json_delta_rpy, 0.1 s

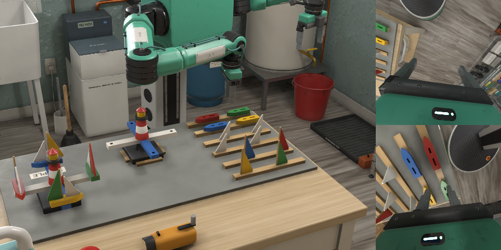R 422 -95 952, 0 0 -100, -90 44 0, 43. L 471 262 1094, 0 1 -100, 0 100 1, 110. Base. Camera 1748 -1349 1833, -68 55 -48, 62 78 1

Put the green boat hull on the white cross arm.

{"right": {"position": {"x": 0.5, "y": 16.5, "z": -8.9}, "rotation": {"roll": 0.2, "pitch": -0.2, "yaw": 3.1}}, "left": {"position": {"x": 0.1, "y": 0.4, "z": -0.1}}}
